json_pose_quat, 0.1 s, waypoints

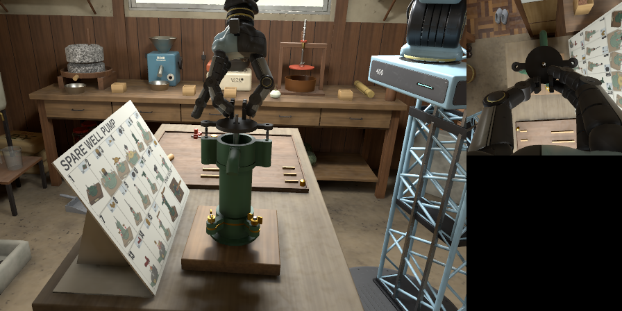R 674 218 1184, 10 46 -88, 92 -38 -9, 28, tips 0 -26 175, 30 14 177, 0 25 178, -30 100 174. Base. Camera 859 985 1392, -21 -90 -37, -98 21 2
{"arm": {"position": [0.674, 0.218, 1.184], "rotation": [0.167, -0.812, -0.531, -0.173], "gripper": 0.028, "thumb": [0.000, -0.026, 0.175], "index": [0.030, 0.014, 0.177], "middle": [0.000, 0.025, 0.178], "ring": [-0.030, 0.100, 0.174]}, "base": [0.000, 0.000, 0.000]}

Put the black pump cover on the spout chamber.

{"arm": {"position": [0.674, 0.218, 1.182], "rotation": [0.170, -0.811, -0.533, -0.174], "gripper": 0.012, "thumb": [0.000, 0.001, 0.164], "index": [0.030, -0.005, 0.168], "middle": [0.000, 0.000, 0.169], "ring": [-0.030, 0.100, 0.175]}, "base": [-0.001, 0.000, 0.000]}
